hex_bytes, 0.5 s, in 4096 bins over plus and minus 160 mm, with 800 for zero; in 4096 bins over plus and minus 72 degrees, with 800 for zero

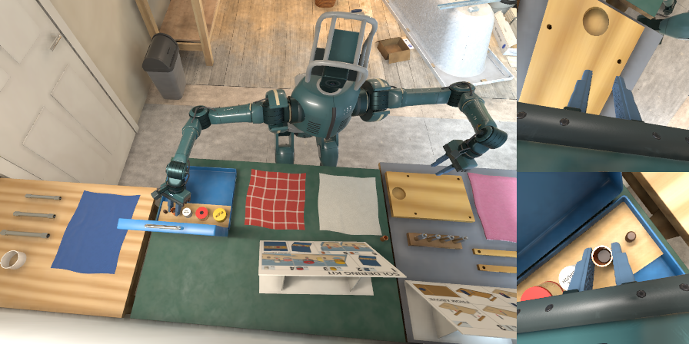R -355 1005 330, -24 86 -44, -87 1 49, 24. L 690 909 466, -26 96 -5, -15 1 99, 30. Base. Camera 1899, -1 89 45, 100 1 0

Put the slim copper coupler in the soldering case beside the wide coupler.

82B7FF7B67FE8017FFA51800800800800800800BB2800800800
